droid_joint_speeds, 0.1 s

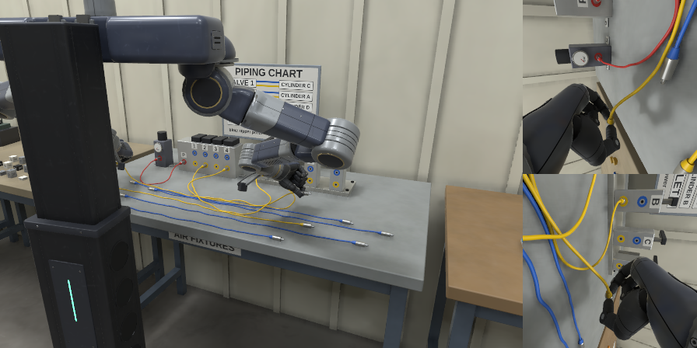R joints 76 65 -129 113 -10 -84 47, 412 -387 911, 4 -77 -64, 100 6 0, 2, tips 18 34 106, 19 57 109, 6 45 64, -10 42 57, -22 41 51. L joints 64 75 -123 95 -2 -52 43, 545 380 911, 31 68 -66, -91 42 0, 2, tips 17 -34 106, 18 -57 109, 6 -45 64, -10 -42 57, -22 -41 51. Torso joints 647. Base. Camera -701 -522 1366, 92 23 -33, 24 -97 0

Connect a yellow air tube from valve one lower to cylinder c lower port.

[0.28, 0.53, -0.10, 0.40, 0.00, 0.67, -0.13, 1.00, 0.000, 0.000, 0.000, 0.000, 0.000, 0.000, 0.000, 0.000, 0.000, 0.000, 0.000, 0.000, 0.000, 0.000, 0.000, 0.15, 0.34, 0.03, 0.35, 0.12, 0.53, -0.20, 1.00, 0.000, 0.000, 0.000, 0.000, 0.000, 0.000, 0.000, 0.000, 0.000, 0.000, 0.000, 0.000, 0.000, 0.000, 0.000, 0.003, 0.000, 0.000, 0.00]
